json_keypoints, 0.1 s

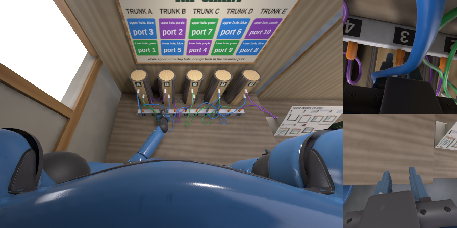R 210 -550 1093, 50 -22 -84, 20 -91 36, 36. L 560 58 920, 86 0 -51, 0 100 1, 27. Base. Head 0 62. Camera 95 0 1738, 47 0 -88, 0 -100 0
{"right": {"points": [149.8, -523.7, 1193.4, 204.4, -524.7, 1082.9, 215.3, -575.7, 1102.9]}, "left": {"points": [456.9, 57.7, 980.7, 560.4, 81.8, 920.1, 560.4, 34.5, 919.8]}, "base": [0.0, 0.0, 0.000], "head": [0.000, 1.081]}

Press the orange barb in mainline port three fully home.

{"right": {"points": [149.7, -523.6, 1193.2, 204.2, -524.6, 1082.8, 215.1, -575.6, 1102.7]}, "left": {"points": [456.4, 57.5, 980.4, 559.8, 83.1, 919.7, 559.9, 33.5, 919.3]}, "base": [0.1, 0.0, 0.000]}
